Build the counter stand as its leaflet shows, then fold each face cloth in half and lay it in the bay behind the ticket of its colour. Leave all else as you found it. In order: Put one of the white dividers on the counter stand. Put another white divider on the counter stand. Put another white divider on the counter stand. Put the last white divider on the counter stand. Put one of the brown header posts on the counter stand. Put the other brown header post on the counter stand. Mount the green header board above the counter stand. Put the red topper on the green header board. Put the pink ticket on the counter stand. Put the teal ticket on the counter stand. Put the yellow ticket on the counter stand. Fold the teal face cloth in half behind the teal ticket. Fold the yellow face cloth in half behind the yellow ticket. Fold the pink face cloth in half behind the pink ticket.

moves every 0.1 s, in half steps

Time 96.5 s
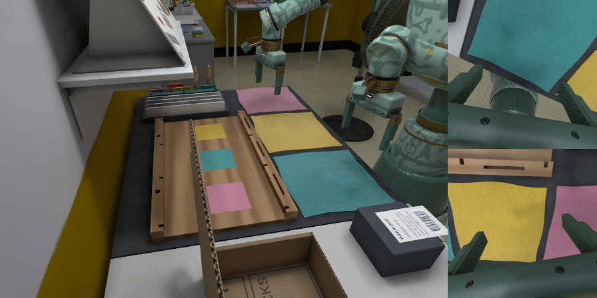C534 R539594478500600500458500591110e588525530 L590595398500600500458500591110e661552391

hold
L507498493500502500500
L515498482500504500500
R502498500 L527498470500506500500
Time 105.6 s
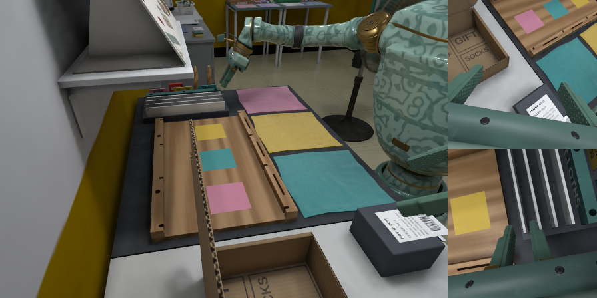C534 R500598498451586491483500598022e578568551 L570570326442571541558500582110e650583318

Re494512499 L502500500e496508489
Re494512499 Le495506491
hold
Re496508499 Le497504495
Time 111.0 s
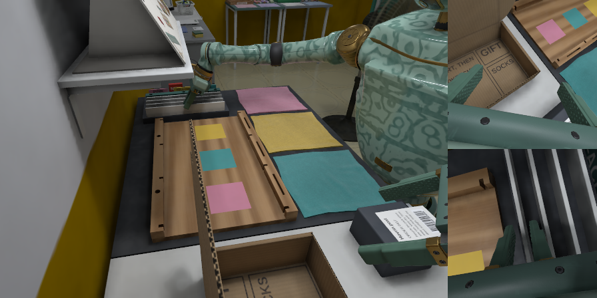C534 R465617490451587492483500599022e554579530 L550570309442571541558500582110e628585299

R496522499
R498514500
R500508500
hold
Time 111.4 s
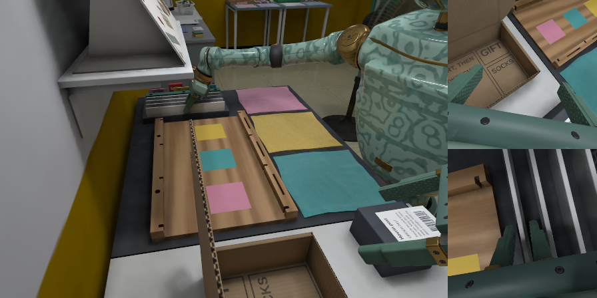C534 R464620490451587492483500599022e554581529 L550570309442571541558500582110e628585299

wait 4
R500496500
hold
R502498500
hold
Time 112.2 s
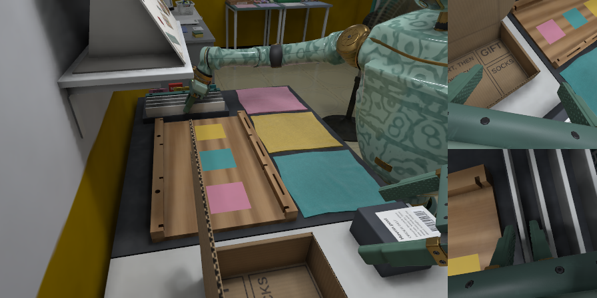C534 R464620490451587492483500599022e554581529 L550570309442571541558500582110e629585299

hold
R500498500500500500478
hold
hold
hold
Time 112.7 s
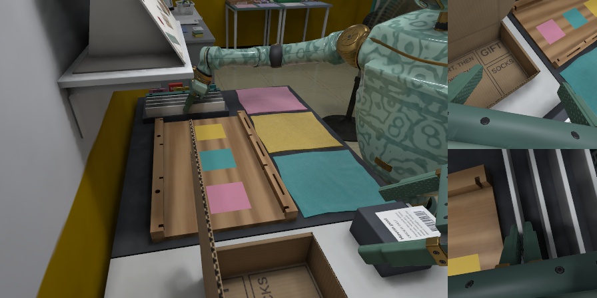C534 R464620490451587492483500599005e554581529 L550570309442571541558500582110e628585299

hold
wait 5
R502492500
R502486500
R502476500
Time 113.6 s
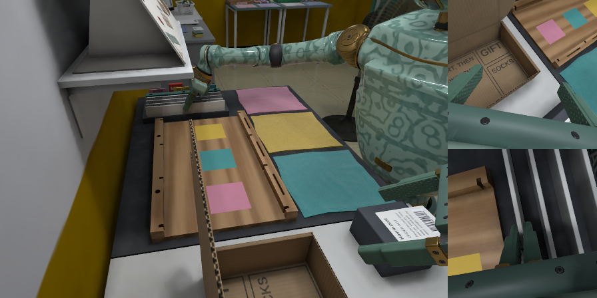C534 R464618490451587492483500599005e554580529 L550570309442571541558500582110e628585299

R502468500
R500464500
R500466500
R500472500
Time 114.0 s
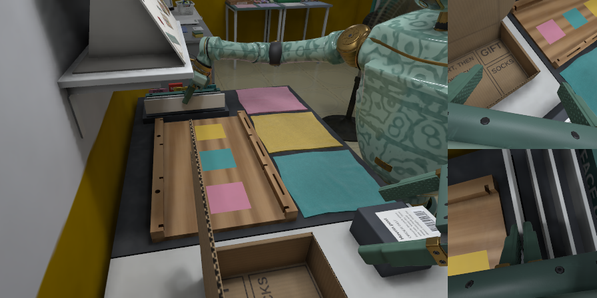C534 R464611490451587492483500599005e553578529 L550570309442571541558500582110e629585299

R502480500
hold
R500496500
hold
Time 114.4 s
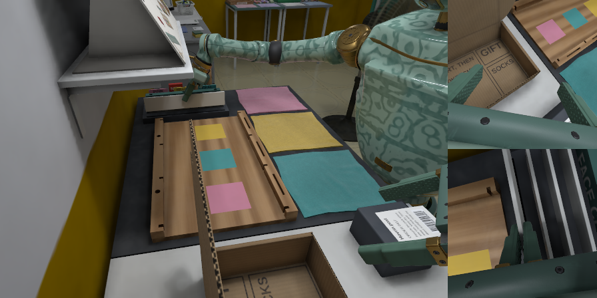C534 R464609490451587492483500599005e553578529 L550570309442571541558500582110e629585299

hold
R506498489
R510496473
R513494455
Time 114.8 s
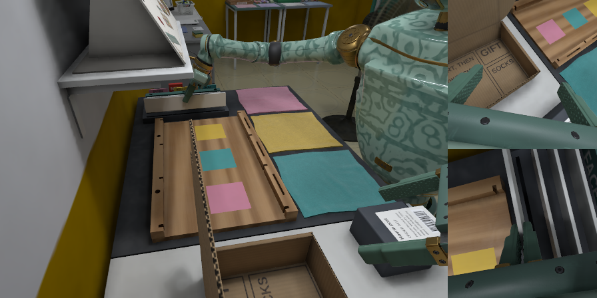C534 R465609486451587492483500599005e552578528 L550570309442571541558500582110e628585299

R517494442
R520494434
R521494430
R521494428
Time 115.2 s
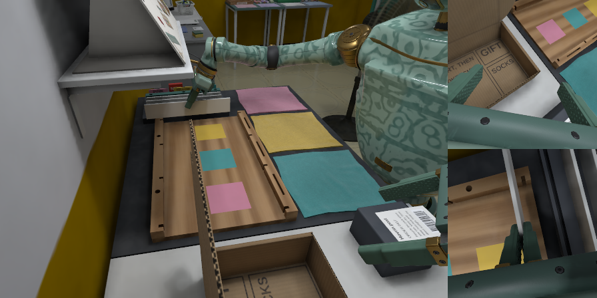C534 R469608471451587492484500599005e549580523 L550570309442571541558500582110e628585299

R521494428
R521494428
R521496428
R521496428
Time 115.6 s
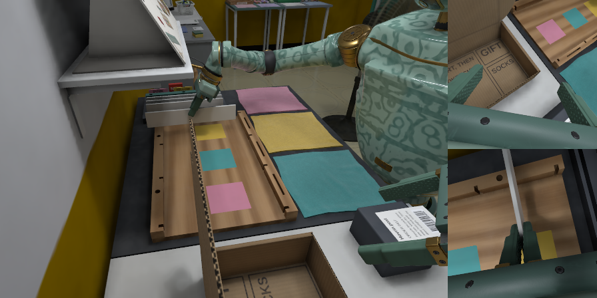C534 R473607455451587492484500599005e544583514 L550570309442571541558500582110e628585299

R521494428
R521496428
R521496428
R521496428
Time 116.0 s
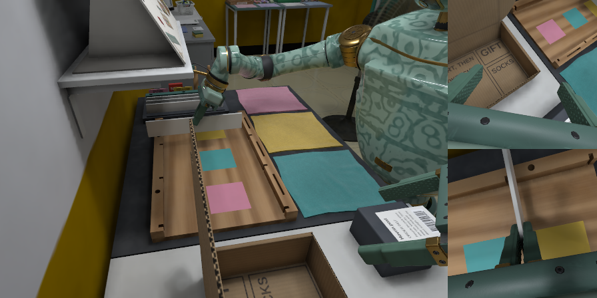C534 R478607439451587492484500599005e539584504 L550570309442571541558500582110e628585299

R521498428
R521498428
R521498428
R521498428
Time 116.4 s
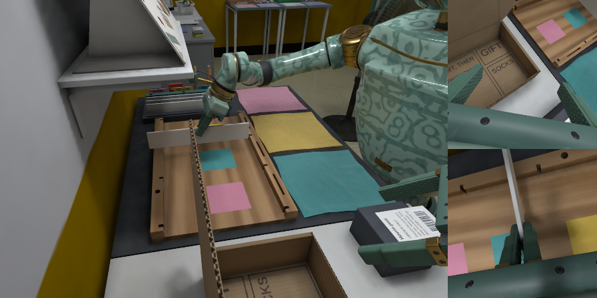C534 R482607423451587492484500599005e535585491 L550570309442571541558500582110e628585299

R521498428
R523498431
R523498429
R521500428
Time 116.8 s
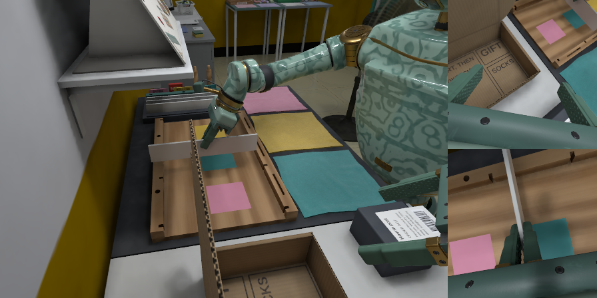C534 R486607407451587492484500599005e534585477 L550570309442571541558500582110e628585299

R521500428
R521500428
R521500430
R523500431
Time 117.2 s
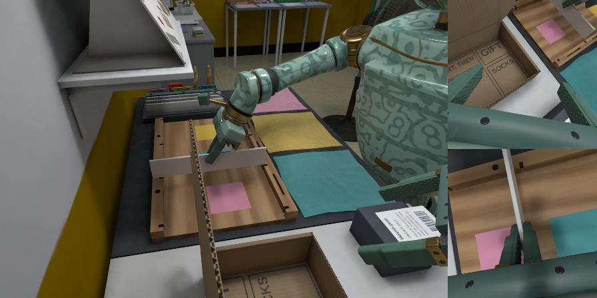C534 R491608391451587492484500599005e534584463 L550570309442571541558500582110e628585299

R523502429
R521502428
R521502428
R521502428
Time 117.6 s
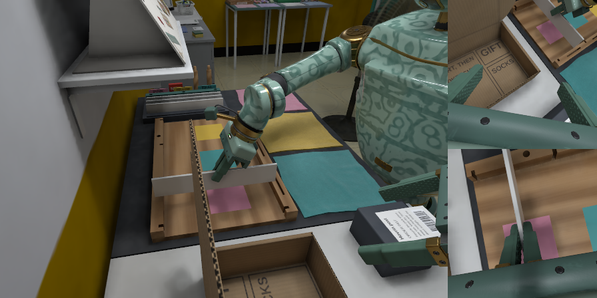C534 R495609374451587492484500599005e538581448 L550570309442571541558500582110e628585299

R521502430
R520504434
R519504440
R515500454
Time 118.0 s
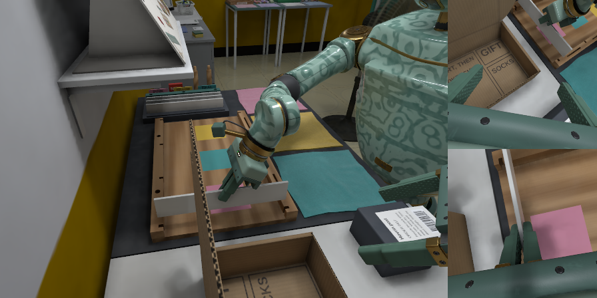C534 R499610360451587492484500599005e544578434 L550570309442571541558500582110e628585299

R509500467
R504500484
R503498496
hold
hold
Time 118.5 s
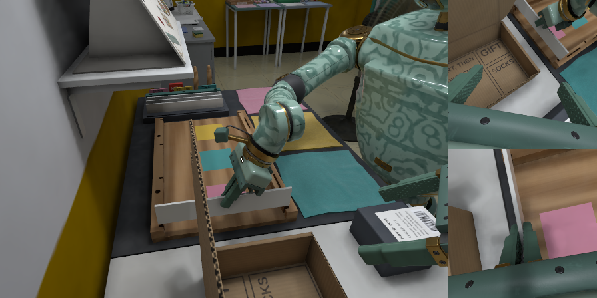C534 R500610357451587492483500599005e546576430 L550570309442571541558500582110e628585299

hold
R502500500
R502504500
R502504500
R502502500
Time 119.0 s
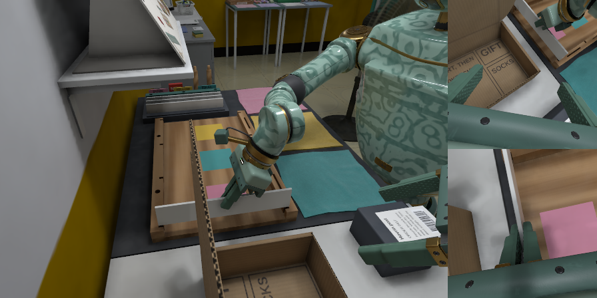C534 R500611357451587492483500599005e546576430 L550570309442571541558500582110e629585299

R502502500
R500502500
R500502502
R502502502
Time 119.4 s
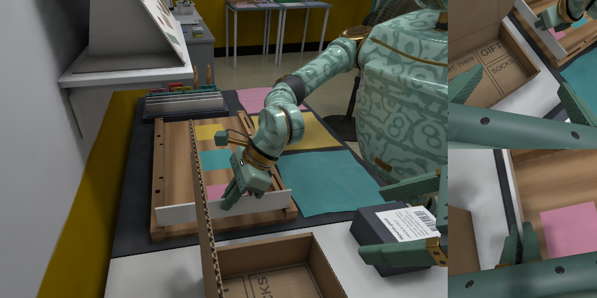C534 R500612357451587492483500599005e547577430 L550570309442571541558500582110e628585299

R502502500
R500502500
R502504500
R502506502
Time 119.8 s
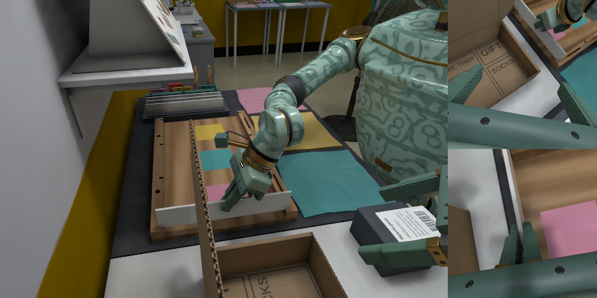C534 R500613357451587492483500599005e547577430 L550570309442571541558500582110e628585299

R502506502
R502506500
R500506500
R500506500
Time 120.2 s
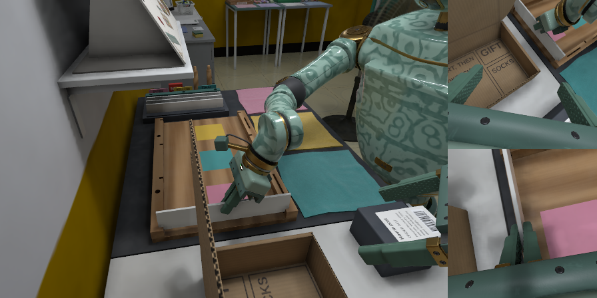C534 R500615357451587492483500599005e547578430 L550570309442571541558500582110e628585299

R502506500
R502506500
R502504502
R502502502
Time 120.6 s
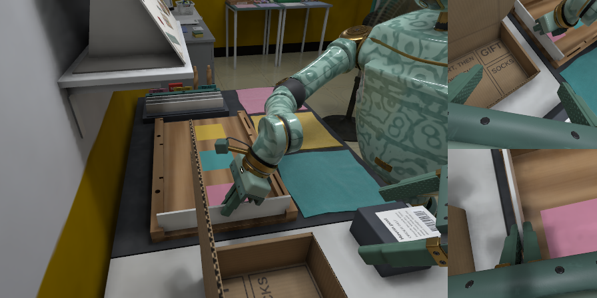C534 R500617357451587492483500599005e547579430 L550570309442571541558500582110e628585299

R500502500
R500502500
R502502500
hold
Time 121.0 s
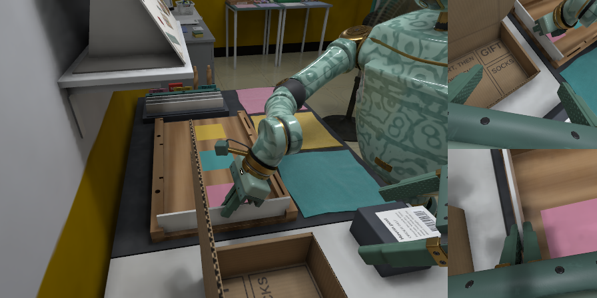C534 R500618357451587492483500599005e547579430 L550570309442571541558500582110e629585299

R502500502
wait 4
R500500500
hold
R500502500
hold
R500504500
hold
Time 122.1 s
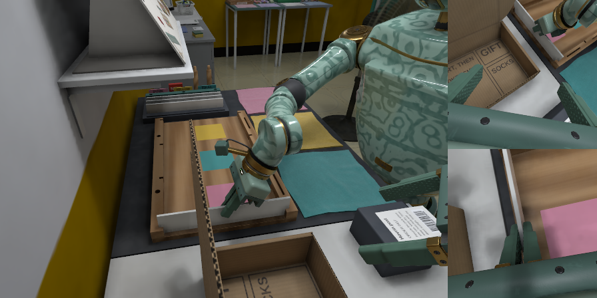C534 R500618357451587492483500599005e547580430 L550570309442571541558500582110e629585299

R500506500
hold
R500508500
hold
R500510500
hold
R500512500
hold
R500500500
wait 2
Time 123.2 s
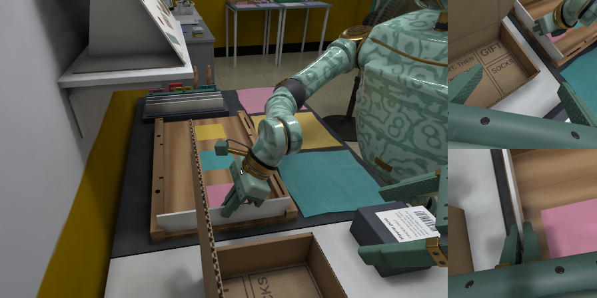C534 R500618357451587492483500599005e547580430 L550570309442571541558500582110e628585299

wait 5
R502498500
hold
R502496500
hold
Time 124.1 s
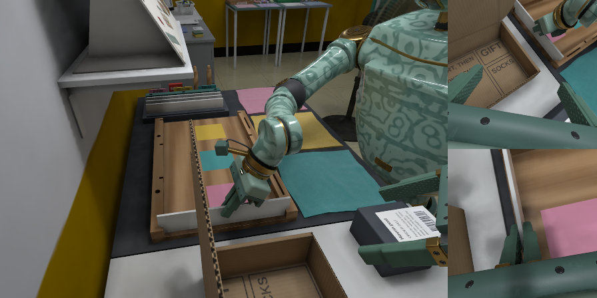C534 R500618357451587492483500599005e547580430 L550570309442571541558500582110e628585299

R500494500
hold
R502496502
R502496502
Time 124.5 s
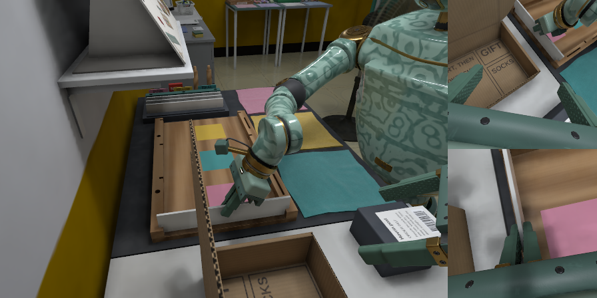C534 R500617357451587492483500599005e547579430 L550570309442571541558500582110e628585299

hold
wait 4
R502500500
R502502500
R500504500
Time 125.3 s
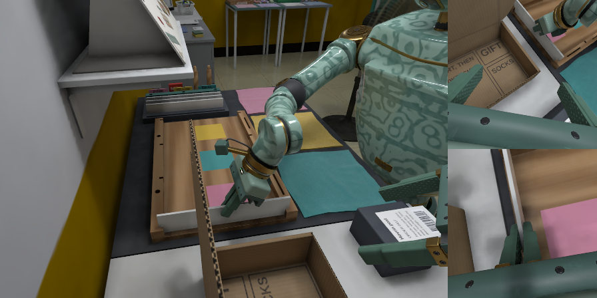C534 R500618357451587492483500599005e547580430 L550570309442571541558500582110e628585299

hold
R502502500
R502504500
hold
R502506500
hold
R502508500
hold
R502510500
hold
R502512500
L500500500
R502514500
hold
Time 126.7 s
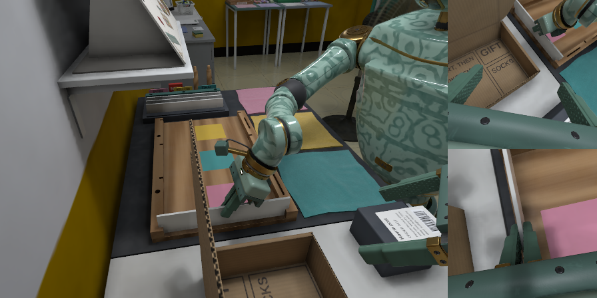C534 R500618357451587492483500599005e547580430 L550570309442571541558500582110e629585299

R502516500
hold
R502518500
R502518500502500500500
R502520500
hold
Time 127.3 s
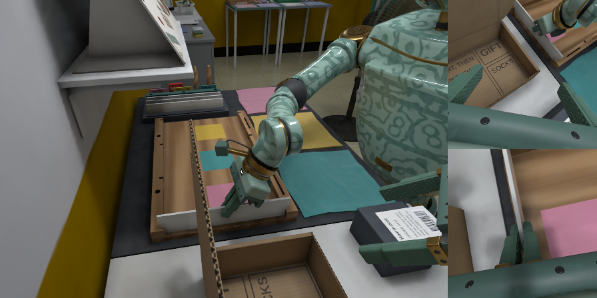C534 R500618357451587492483499599005e548579429 L550570309442571541558500582110e629585299

R502522502
hold
R502524502
hold
R500500500500500500500
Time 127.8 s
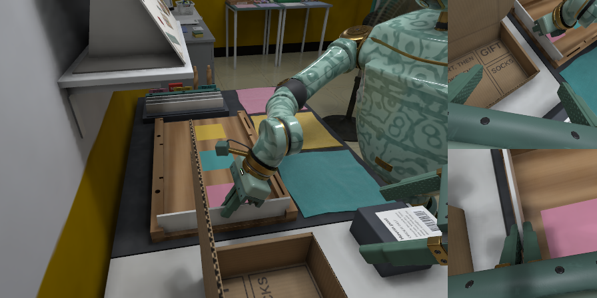C534 R500618357450586492483500599005e548580430 L550570309442571541558500582110e629585299

hold
hold
hold
hold
hold
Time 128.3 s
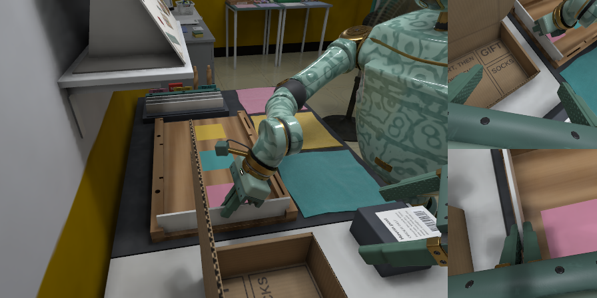C534 R500618357450586492483499599005e548580430 L550570309442571541558500582110e629585299

R502502500500500500515
R502502502
hold
hold
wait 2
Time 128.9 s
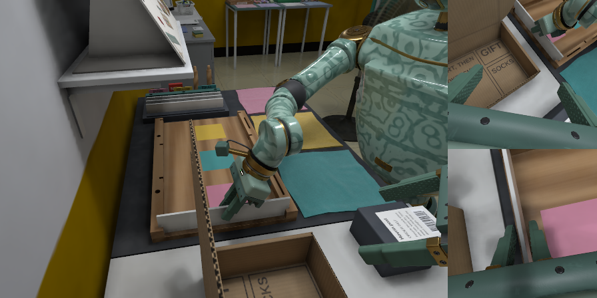C534 R500618357450586492483499599020e547580430 L550570309442571541558500582110e629585299

R502482500
R502464500
R504452501
R503450507
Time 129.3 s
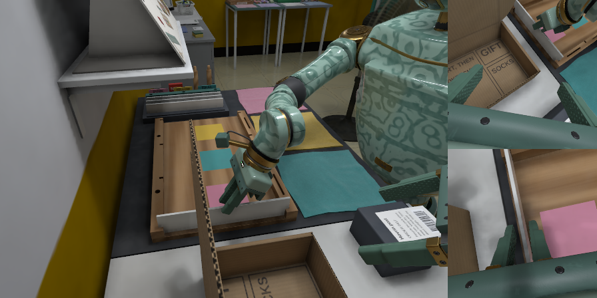C534 R500612357450586492483500599020e547578430 L550570309442571541558500582110e629585299

R495458534
R484468562
R480484576
R480496576e470518566
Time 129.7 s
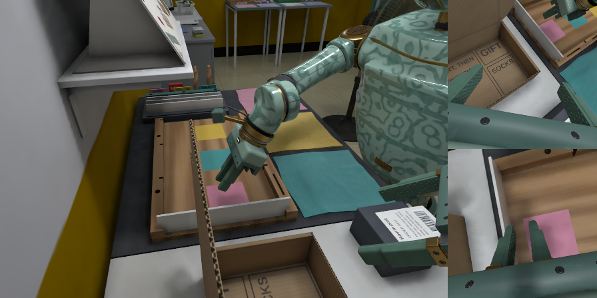C534 R498604368450586492483500599020e541580439 L550570309442571541558500582110e629585299

R481500574
R483502574
R483502574
R481502574
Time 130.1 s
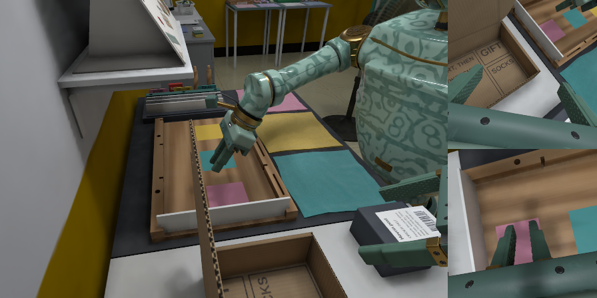C534 R494604384450586491483500599020e537584454 L550570309442571541558500582110e629585299

R481500574
R480502576
R480500576
R482502576
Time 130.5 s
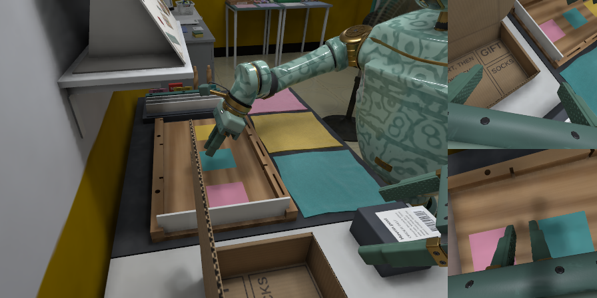C534 R489605400450586492483500599020e535586469 L550570309442571541558500582110e629585299

R480500576500500498500
R481502574
R481500574
R483500574
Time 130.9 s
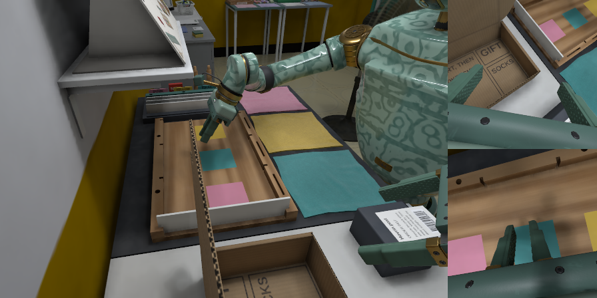C534 R485605417451587491483500599020e535587484 L550570309442571541558500582110e629585299

R483500574
R480500576
R480500576
R481500574
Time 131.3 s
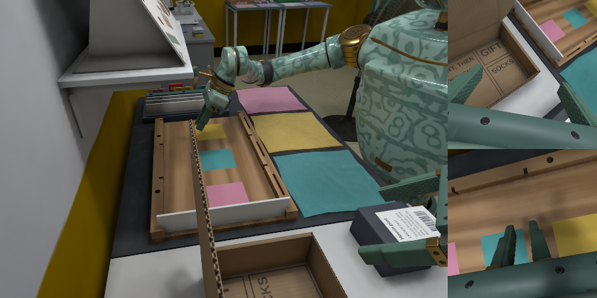C534 R481605434451587492483500599020e538587497 L550570309442571541558500582110e629585299

R481500574
R482502576
R482500576e521498550
R481500574
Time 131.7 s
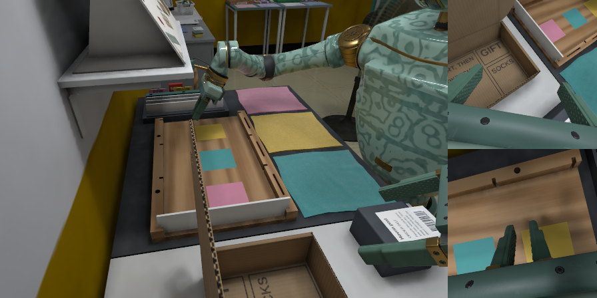C534 R477605450451587492483500599020e542586509 L550570309442571541558500582110e629585299

R481502574
R483500574
R483500574
R481500574
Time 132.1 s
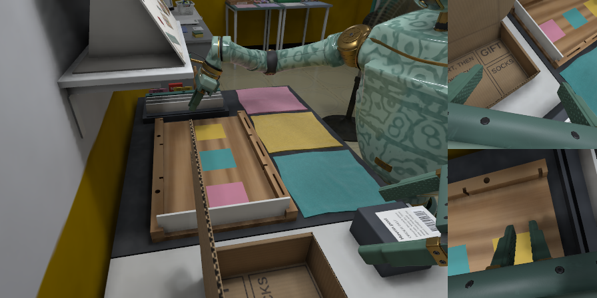C534 R472606467451587491483500599020e547584519 L550570309442571541558500582110e629585299

R481502574
R483502572
R483500572
R483502572
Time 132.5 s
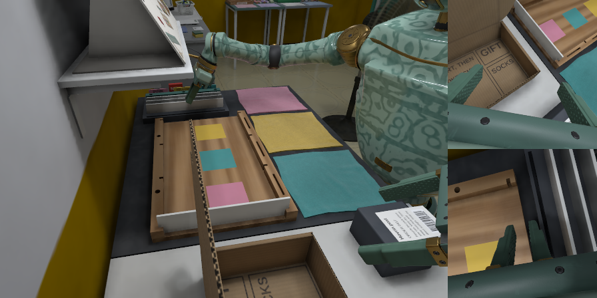C534 R468606483451587492483500599020e552580527 L550570309442571541558500582110e629585299

R483508568
R485512560
R489512547
R493510533
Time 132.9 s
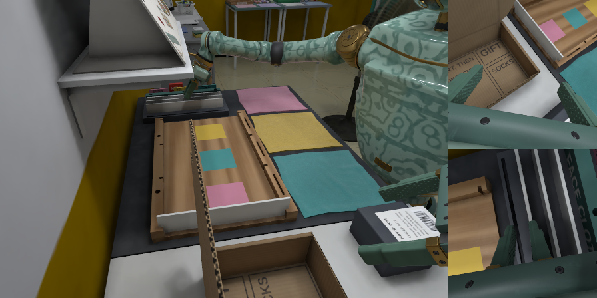C534 R465609496451587491483500599020e555578531 L550570309442571541558500582110e629585299

R497504518
hold
hold
hold
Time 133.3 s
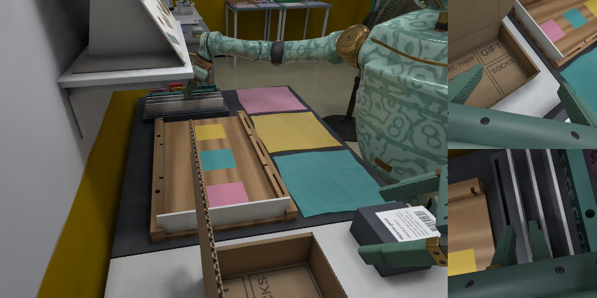C534 R464609498451587492483500599020e556578531 L550570309442571541558500582110e628585299

R500506500
R498514500
R498522500
R496528497
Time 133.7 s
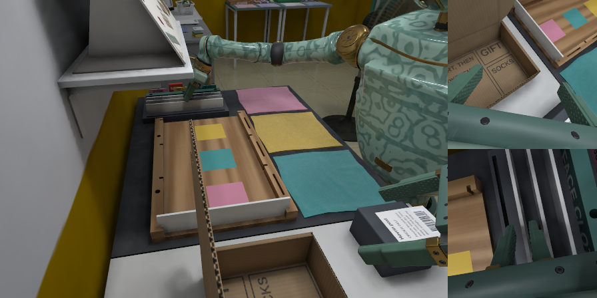C534 R464613498451587492483500599020e556579531 L550570309442571541558500582110e628585299

R496530497
R496530499
R496522499
R498514500
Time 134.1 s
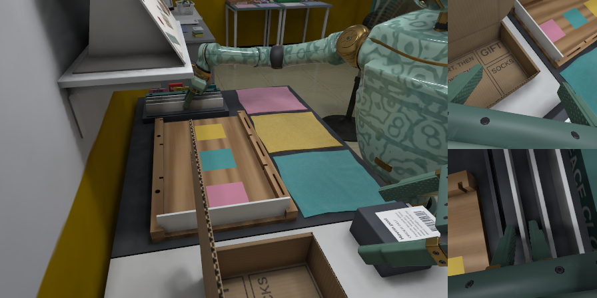C534 R463619498451587492483500599020e556582530 L550570309442571541558500582110e629585299

R500508500
hold
hold
R502498500500500500480
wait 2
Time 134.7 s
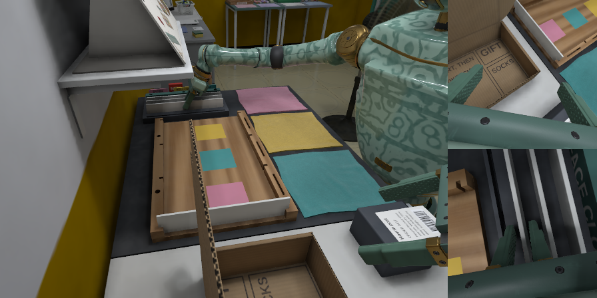C534 R463620498451587492483500599020e556583530 L550570309442571541558500582110e628585299

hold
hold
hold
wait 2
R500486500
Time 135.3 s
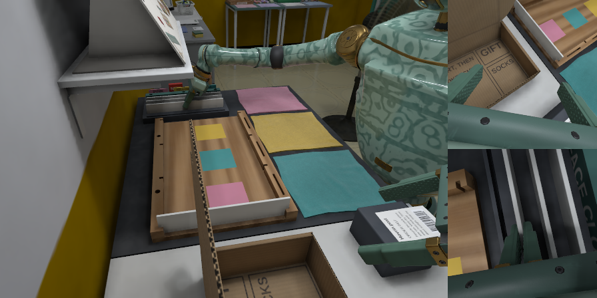C534 R463620498451587492483500599005e556582530 L550570309442571541558500582110e628585299

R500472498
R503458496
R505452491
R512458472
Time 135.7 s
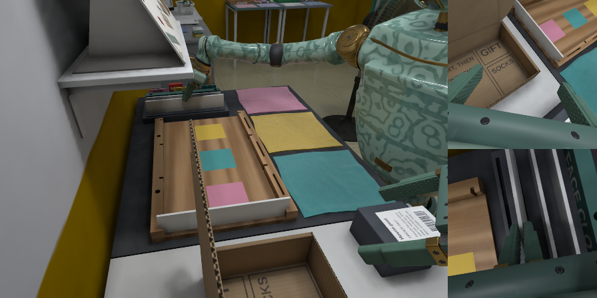C534 R463611496451587492483500599008e555580530 L550570309442571541558500582110e628585299

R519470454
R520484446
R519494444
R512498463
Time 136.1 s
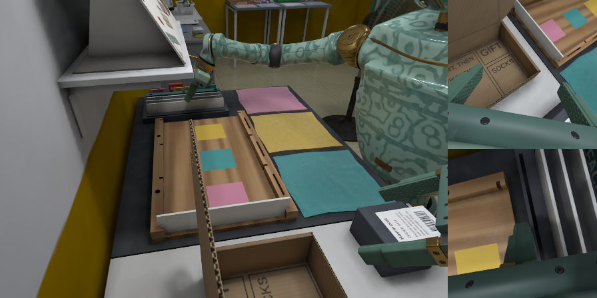C534 R467608484451587492483500599000e553580527 L550570309442571541558500582110e629585299

R506500487
hold
hold
R497500520500500500510
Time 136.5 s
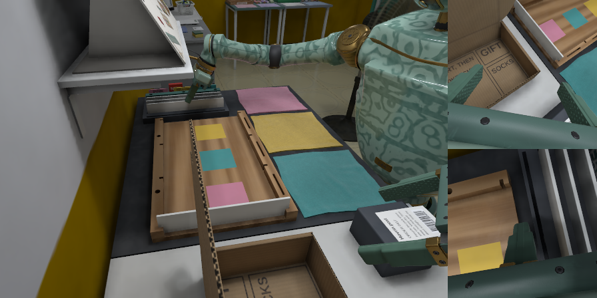C534 R467608484451587492483500599000e552581527 L550570309442571541558500582110e628585299

R492502539500500500514
R489504547
R489504547500500500507
R491502547
